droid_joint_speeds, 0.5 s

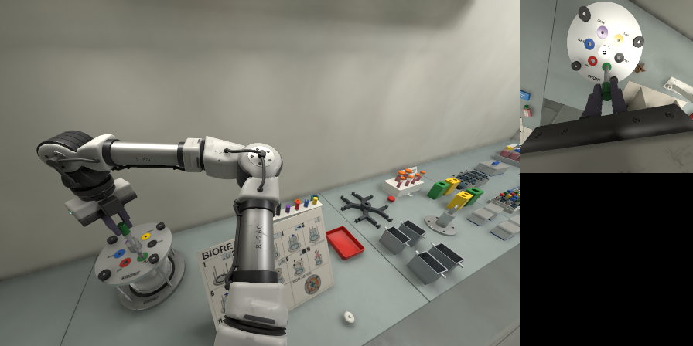R joints 29 110 -78 104 -69 95 39, 660 209 326, 1 1 -100, 62 -78 0, 16. Torso joints 690. Base. Camera 253 -30 700, 78 -28 -56, -34 -94 0

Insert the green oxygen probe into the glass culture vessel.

[0.01, -0.08, -0.11, 0.09, -0.10, -0.10, 0.04, 1.00, 0.000, 0.000, 0.000, 0.000]
